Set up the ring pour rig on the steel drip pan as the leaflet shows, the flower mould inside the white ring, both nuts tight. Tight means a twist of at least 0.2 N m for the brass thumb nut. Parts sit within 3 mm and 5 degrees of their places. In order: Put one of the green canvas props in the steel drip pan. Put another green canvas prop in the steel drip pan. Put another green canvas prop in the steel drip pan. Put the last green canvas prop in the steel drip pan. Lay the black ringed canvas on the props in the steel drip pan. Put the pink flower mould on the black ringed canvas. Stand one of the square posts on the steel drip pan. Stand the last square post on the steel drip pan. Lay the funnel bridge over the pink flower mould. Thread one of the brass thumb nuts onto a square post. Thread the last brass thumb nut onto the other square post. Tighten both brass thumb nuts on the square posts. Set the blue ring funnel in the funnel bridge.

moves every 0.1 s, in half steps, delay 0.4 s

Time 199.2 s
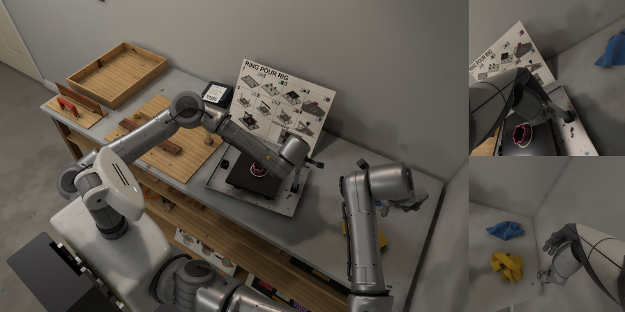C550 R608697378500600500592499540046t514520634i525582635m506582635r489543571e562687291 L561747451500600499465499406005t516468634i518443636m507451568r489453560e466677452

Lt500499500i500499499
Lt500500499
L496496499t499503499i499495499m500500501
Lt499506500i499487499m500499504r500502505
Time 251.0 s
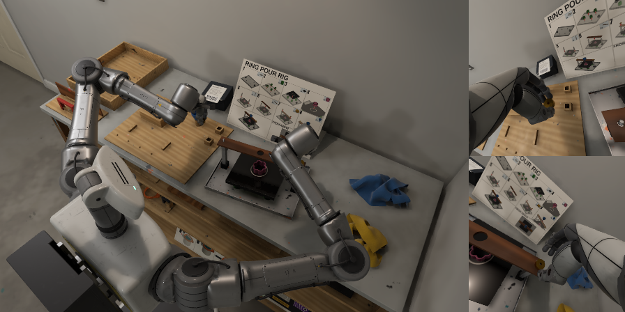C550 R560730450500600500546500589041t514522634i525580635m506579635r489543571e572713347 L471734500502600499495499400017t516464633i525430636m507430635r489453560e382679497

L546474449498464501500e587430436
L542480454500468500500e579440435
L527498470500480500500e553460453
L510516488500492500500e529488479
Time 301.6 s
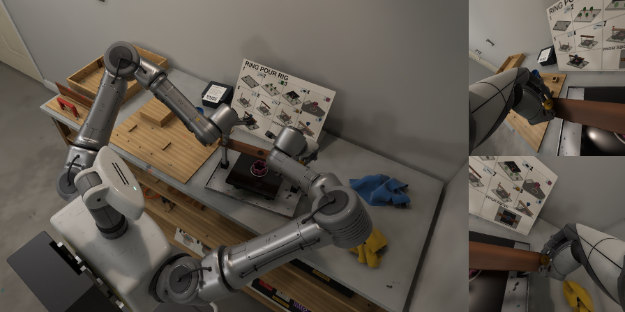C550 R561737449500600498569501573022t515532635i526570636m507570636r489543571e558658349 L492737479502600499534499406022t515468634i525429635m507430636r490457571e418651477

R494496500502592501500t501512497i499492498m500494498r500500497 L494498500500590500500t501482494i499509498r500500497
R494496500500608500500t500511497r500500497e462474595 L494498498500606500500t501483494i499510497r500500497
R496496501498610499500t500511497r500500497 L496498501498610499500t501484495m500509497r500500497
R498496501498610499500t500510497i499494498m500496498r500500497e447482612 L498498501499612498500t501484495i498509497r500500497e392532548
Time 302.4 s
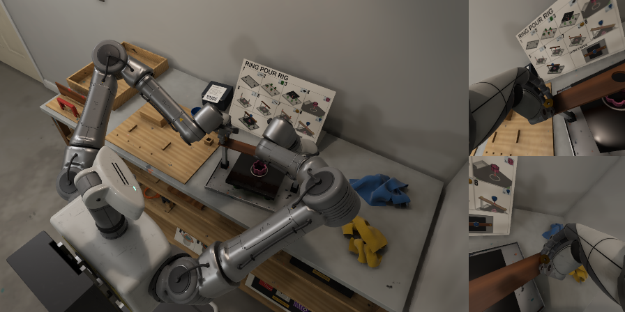C550 R561737449499600501599501513017t516534634i526568635m507567635r489543565e553655359 L492737479499600500467500406016t516464633i526432635m506433635r490456566e407654483

R499496498498572499500t500501500i500500499m500500499r500499502 L499498498499572498500t500499500i500500499m499500500r500501502
R501498496498532499500t500501500i500501500m500501500 L501496496499530498500t500501500i500499500
R499498496498484499500t500499500r500500501 L501496496499482498500m500499500
R499498496498440499500i500501500m500501500 L501498496498440499500t500501500i500499500m500499500e527496500
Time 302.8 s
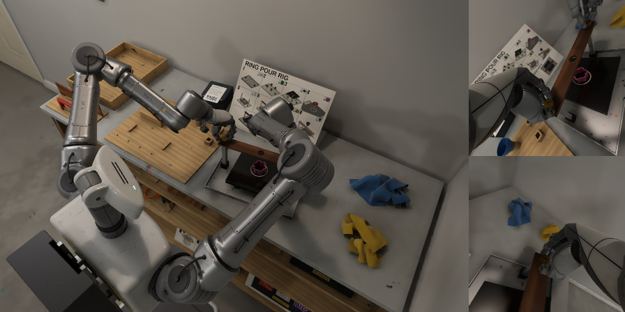C550 R561737450500600502578501437018t516534634i526569636m507567635r489544562e543655379 L492737479499600501408499460017t516465633i526431635m506433635r490456563e387660489

R499498496500410500500t500498500i500502500m500502500 L499498496500410500500i500499500m500498500
R502498494500396500500t499495500i500505500m500505500r500500501e538484426 L501498496502396501500t500503500i499496500m500496500e580474483
R502498494502390501500t499495499i500504500r500500504 L502498494502392501500m500497500
R501498496502390501500t499496500r500500505e551506404 L501498496502390501500i500498500e611464461
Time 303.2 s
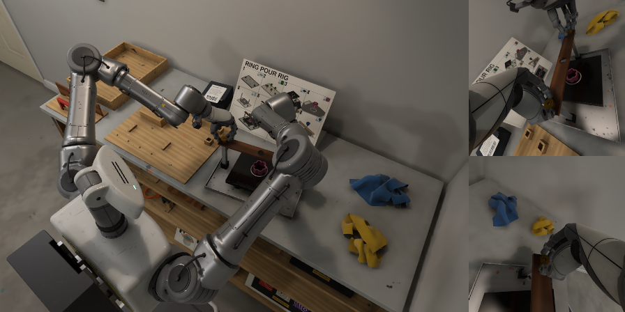C550 R561737450500600500571500430021t516532634i526570636m507568635r489543564e540657384 L492737479500600500405500468020t516467634i526430635m506431635r490457565e383661490

R501500496502390501500t500501500i499499500r500500506 L501500496501388502500i500499500m501500500r500500505
R499500498502390501500t501505500i499495500m500497500e549528402 L501498496501390502500t500497500i500503500m501503500r500500507e615474448
R499498498501390502500m500496500 L501498498501390502500m501504500
R499498498501404502500t501505500i500495500 L499498498501404504500m500504500
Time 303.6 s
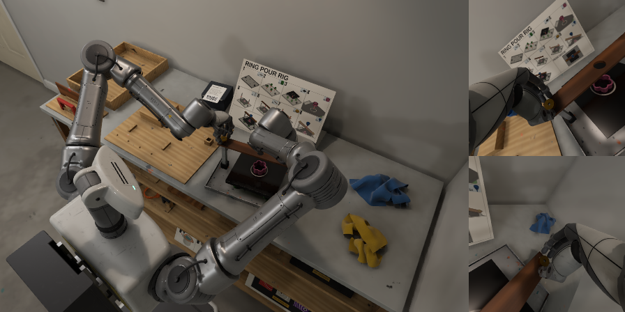C550 R561737449500600500600500501030t515528634i526574635m507573635r489543566e548653369 L492737479501600499455499411026t515469634i525426635m506428635r490457565e397657487

R501498498504426501500i500496500m500496500e519520449 L497498497501426504500t500498500i500503500
R500498500504470501500t500508498i500495499m500497499r500500499 L496498499501468502500i500503500
R498496501502518501500t502520493i499491496m500492496r500500497 L496498501501518502500t500502500i500503500
R494496500502560501500t503526490i498488495m499490495 L494500500499560502500t500495499i500501500m500503499
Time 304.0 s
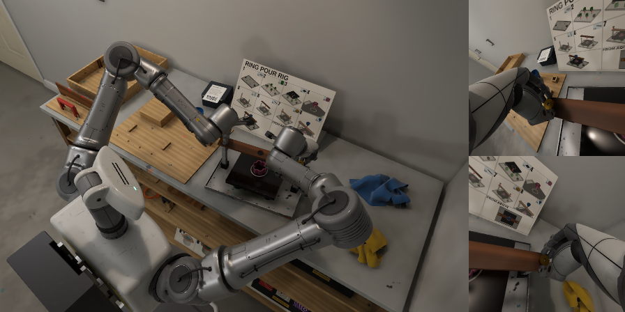C550 R561737449500600499569501573023t515531634i525570635m507570635r489543571e558658348 L492737479502600499534499406022t516468634i525428635m507431635r490457571e418651477

R494496500502590501500t502521492i498490496m499491496r500500497e476480570 L494500500500590500500t502483495i499506498m500508497r500500497e434504533
R496496501500606500500t501520493i498489497m499490497r500500497 L496498499501606498500t503473490i499511496m499512494
R496494501498612499500t501519494i498488497r500500497e452474609 L496498499499610498500t502477492m499510495r500500497
R496496501498612499500t501519494r500500497 L496498501498610499500t501481494m500510496r500500497
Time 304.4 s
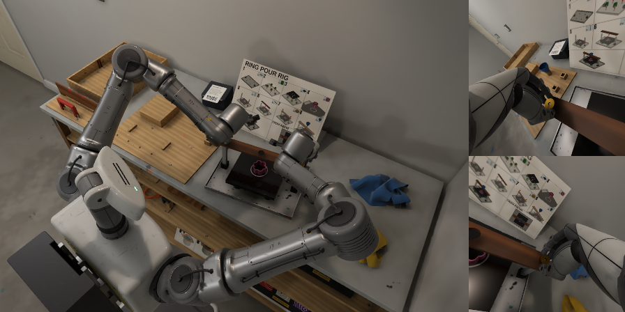C550 R561737449500600500561500579017t516535633i526568635m507569634r489544569e560660343 L492737479500600500542500409021t515468634i525430635m507432635r490457571e424651474

R496496501499610498500t501518494m501492497r500501497e446494609 L496496501498610499500t501483494i498511497m500509497r500500497e394538542
R498496499498610499500t501515495i498491497m501494498r500501497 L498496499499610498500t501484494i498510497m500508497r500500497
R499496498498610499500t500512496i498493498m501496498 L499498498499610498500t501486496i498509498m500507498r500500497e414534523
R499496498496596499500t500506498i499497499m500498499r500499500 L498496499499596496500t500493498i499504499m500503499r500500499
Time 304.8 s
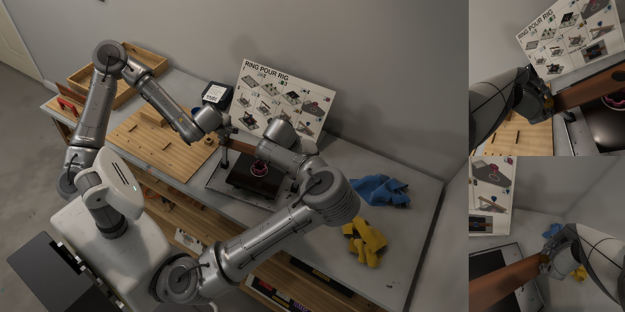C550 R561737449499600501599501513016t516535633i526568635m506567634r489544566e553655359 L492737479499600500466500406016t516464633i526430635m506434634r490457568e407653483

R499498498498574499500t500501500i500499500m499500500r500499502e465518565 L498496499499574498500t500499500i501500500m501500500r500500502
R499498498498532499500t500499500i500501500m499500500 L501498498499532498500t500500499m500499500
R499496498498482499500m500501500e493494502 L501496496499482498500t500501500i500499500
R501496496500440500500i500501500m500501500 L501498496498438499500i500499500m500499500e527496500
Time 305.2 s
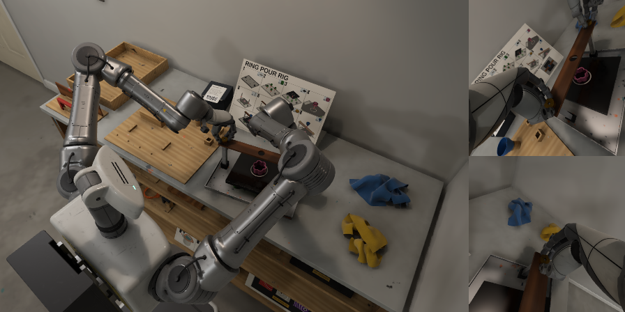C550 R561737449500600501578501437017t516535634i526568635m507567634r489544562e543655379 L492737479499600501409499460016t516465634i526430635m506435635r490457564e387660489

R500498494500410500500t500499500i500501500m500502500 L501498496500410500500t500501500i500498500m500498500
R500500494500394500500t499496500i500505500m500505500 L502498494500394500500t499503500i500496500m500496500e580476483
R501498496502392501500t499495500i499505499r500500503e546494413 L502498494502390501500i500497500
R501498496502390501500r500500505 L501498496501390502500i500499500
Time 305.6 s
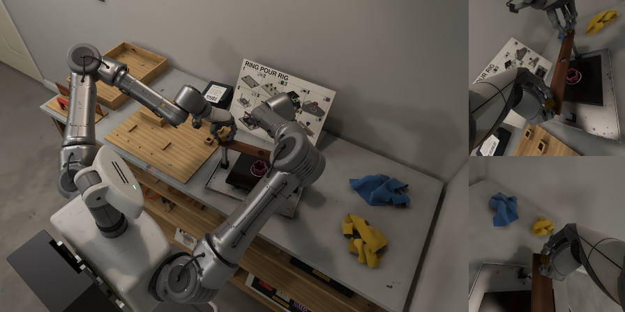C550 R560737450500600500572500430020t516532634i526569636m506568635r489544564e539656385 L492737479500600500405500468020t516467634i526429635m507433635r490457567e383661490

R501500496502390501500t500500501i499500500m501501501r500500506e554518399 L501498496501390502500i499500500r500500504e615468454
R501500496501390502500t501505501i500497501m501497501 L501500496501390502500t500497500i499503500m500504500
R499498498501390502500t501505500m501496500e546532405 L501498498503390503500i499504500e609484448
R499498498502404501500t501505500i500495500m500495500r500500501 L499498498503404505500i500504500m500503500
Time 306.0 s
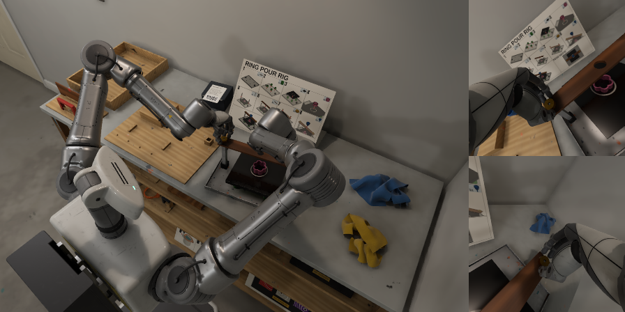C550 R561737450501600500600499500029t515528634i526574635m506573635r489543566e546652369 L492737479501600499455499411026t515470634i526426635m507429635r490457567e397656486

R499498498504426501500t500503499i500498499m500499499 L497498497501426504500t500498500i500504500
R498496499504468501500t501509498i500496499m500497499r500500499 L496500499499468502500t500495499m500503499
R498496501502518501500t502517495i499493498m500494497r500500497 L496498501500516500500t501483495i499507498m500508497r500500498
R496496501502560501500t502520493i499490497m499491496e485486544 L494498500500560500500t503473490i498512496m499513494r500500497
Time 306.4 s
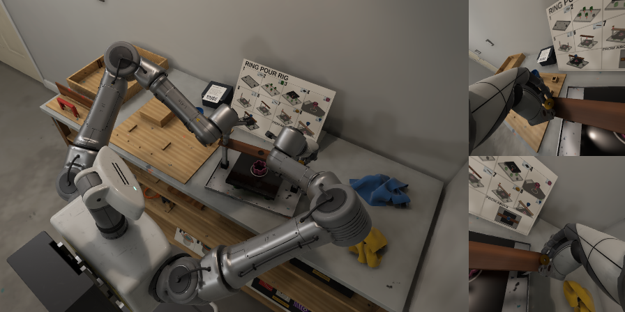C550 R561737449501600499569501573023t515532635i525572636m507571635r489543571e557656349 L492737479501600500533499406021t516468634i525429635m507432635r490457571e418651477

R494496500500590500500t501518494m499492497r500500497 L494498500500590500500t502477492i498511496m499511495
R496496501500606500500t501516494r500500497e460472595 L494498500500604500500t501481493i499512496m500510496r500500497e417514543
R495496503500610500500t501515495r500500497 L496498501501610498500t501483495i499511497m500509497r500500497
R496496501498612499500t501515495m500494498r500500497e445484611 L498498499501612498500t501485495i499510497m500508497r500500497e394534549
